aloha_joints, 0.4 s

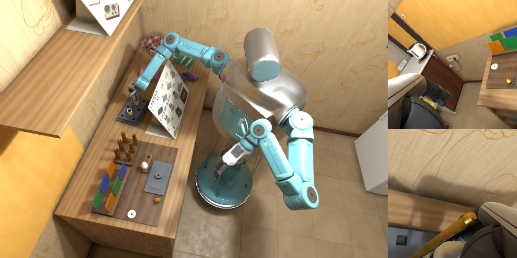R joints 75 81 -105 90 48 -70 121, 359 -625 92, 1 1 -100, -5 -100 -1, 27, tips 15 25 124, 24 67 125, 6 67 125. L joints 84 44 -51 140 69 -115 80, 376 171 388, 0 0 -100, -100 0 0, 96, tips 15 12 123, 21 -106 124, 4 -106 125. Torso joints 377. Base. Camera 807 391 1271, -41 -41 -82, -77 63 7
[1.462, 0.766, -0.887, 2.444, 1.208, -2.012, 1.393, 1.00, 0.015, 0.012, 0.123, 0.021, -0.106, 0.124, 0.004, -0.106, 0.125, 1.314, 1.411, -1.838, 1.563, 0.842, -1.217, 2.116, 0.28, 0.015, 0.025, 0.124, 0.024, 0.067, 0.125, 0.006, 0.067, 0.125, 0.377, 0.000, 0.000, 0.000]

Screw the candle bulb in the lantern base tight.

[1.459, 0.768, -0.886, 2.447, 1.208, -2.011, 1.393, 1.00, 0.015, 0.012, 0.123, 0.021, -0.106, 0.124, 0.004, -0.106, 0.125, 1.317, 1.259, -1.799, 1.339, 1.080, -1.445, 2.369, 0.13, 0.016, 0.041, 0.120, 0.023, 0.060, 0.123, 0.006, 0.059, 0.123, 0.378, 0.000, 0.000, 0.000]
